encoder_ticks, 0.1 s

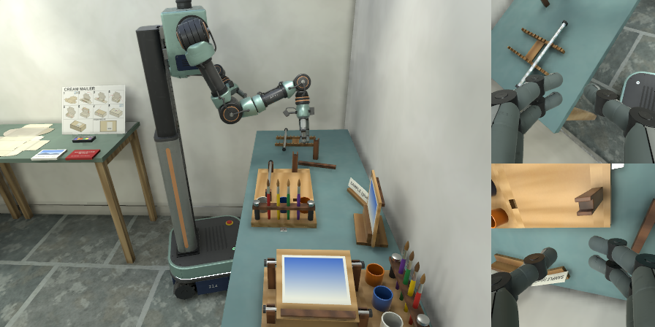R joints 15 -2 95 -26 -111 -79, 479 -312 175, -4 -37 -93, 33 87 -36, 33, tips 0 -26 145, 12 24 146, -12 24 147. L joints -47 27 138 48 -51 17, 284 154 191, 44 -57 -70, -90 -27 -34, 22, tips 0 20 146, 12 -19 147, -12 -19 146. Torso joints 865. Base. Camera 66 -1526 767, 11 87 -48, 99 -16 -6
2216,2023,3134,1757,786,1153,33,0,-26,145,12,24,146,-12,24,147,1514,2355,3614,2594,1469,2243,22,0,20,146,12,-19,147,-12,-19,146,865,0,0,2048

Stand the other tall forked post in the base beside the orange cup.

2283,2003,3075,1837,791,1223,34,0,-26,145,12,25,146,-12,25,147,1514,2355,3614,2595,1469,2244,22,0,20,146,12,-19,147,-12,-19,146,865,0,0,2048
